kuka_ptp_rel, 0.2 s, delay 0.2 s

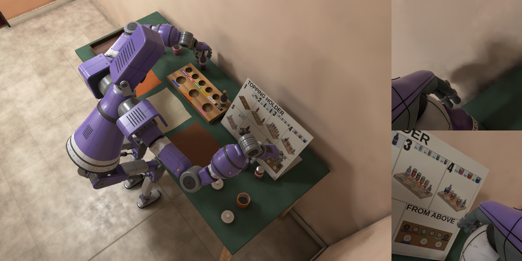R joints 49 73 33 88 60 -97 5, 436 -607 188, 0 0 -100, 92 -39 0, 96, tips 15 -12 123, 21 106 124, 4 106 125, -13 107 122. L joints 127 35 -90 90 60 -71 60, 658 115 80, 0 0 -100, -100 0 0, 68, tips 15 -5 124, 24 -88 126, 6 -88 126, -10 -41 66. Torso joints 274. Base. Camera -140 -892 1367, 31 42 -85, 80 -60 -1

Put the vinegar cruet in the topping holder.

L: GRIP(55.4)
L: SET_thumb({thumb_x 0.0, thumb_y -9.3, thumb_z 0.0})
L: SET_index({index_x 0.0, index_y 7.7, index_z 0.0})
L: SET_middle({middle_x 0.0, middle_y 8.7, middle_z 0.0})
